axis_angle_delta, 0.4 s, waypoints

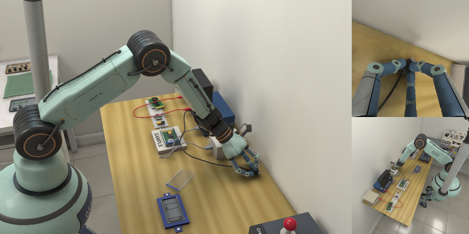R 621 156 29, 64 -27 -72, -2 -94 34, 12, tips 0 -19 146, 5 3 142, -15 10 146. Base. Camera 386 -784 920, -3 82 -58, 100 2 -3

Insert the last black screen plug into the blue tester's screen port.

position: -0.2 -0.3 1.1; gripper: 0.3; thumb: 0.0 0.3 -0.1; index: 0.5 0.3 0.3; middle: 0.1 -0.6 -0.1
base: 0.0 0.0 0.0
